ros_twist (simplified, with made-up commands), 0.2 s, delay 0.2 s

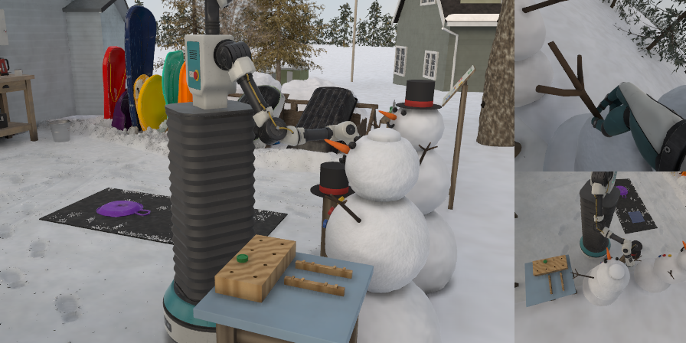R 507 -463 865, 10 5 -99, 80 -59 5, 3, tips 16 33 124, 17 57 126, 6 45 63, -10 43 56, -22 42 51. Base. Camera -873 -1939 1451, 47 84 -28, 87 -49 0

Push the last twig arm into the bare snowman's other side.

twist: {linear: {x: -0.009, y: -0.014, z: -0.016}, angular: {x: 0.00, y: 0.00, z: 0.00}}
gripper: {position: 0.000}
thumb: {thumb_x: 0.000, thumb_y: 0.000, thumb_z: 0.000}
index: {index_x: 0.000, index_y: 0.000, index_z: 0.000}
middle: {middle_x: 0.000, middle_y: 0.000, middle_z: 0.000}
ring: {ring_x: 0.000, ring_y: 0.000, ring_z: 0.000}
little: {little_x: 0.000, little_y: 0.000, little_z: 0.000}
cmd_vel: {linear: {x: 0.000, y: 0.000}, angular: {z: 0.00}}
